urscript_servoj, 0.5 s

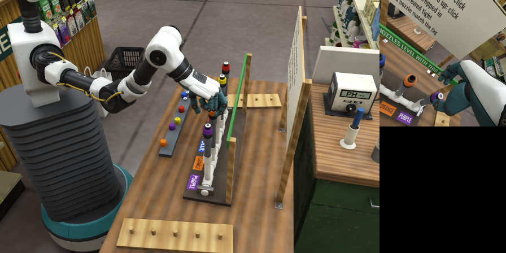R joints 84 60 62 23 -104 -3, 400 -727 322, 4 -3 -100, 78 -62 5, 41, tips 15 18 124, 24 75 126, 6 74 125, -10 40 66, -21 39 59. Torso joints 267. Base. Camera 31 -1376 906, 33 68 -65, 89 -46 -3
servoj([1.4576, 1.0536, 1.0807, 0.3983, -1.8209, -0.0610])
rq_move(146)
set_thumb([0.015, 0.018, 0.124])
set_index([0.024, 0.075, 0.126])
set_middle([0.006, 0.074, 0.125])
set_ring([-0.010, 0.040, 0.066])
set_little([-0.021, 0.039, 0.059])
set_torso([0.267])
set_base([0.000, 0.000, 0.0000])

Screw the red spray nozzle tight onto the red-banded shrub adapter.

servoj([1.2322, 1.0366, 1.5351, 0.6420, -1.8858, 0.2022])
rq_move(148)
set_thumb([0.015, 0.020, 0.124])
set_little([-0.022, 0.039, 0.059])
